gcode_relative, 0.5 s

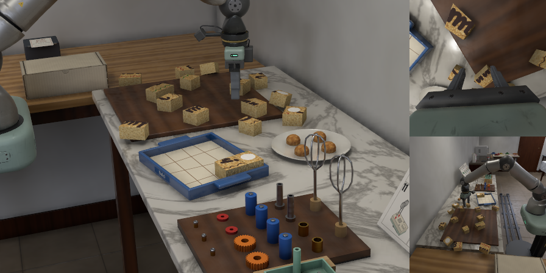R 652 -34 886, -1 0 -100, 37 93 -1, 59. Base. Camera 112 -1574 1441, 26 89 -38, 95 -30 -5

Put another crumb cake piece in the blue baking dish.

G91 G1 X44.3 Y108.4 Z3.0 A0.2 B-0.2 C-13.0 S59.1
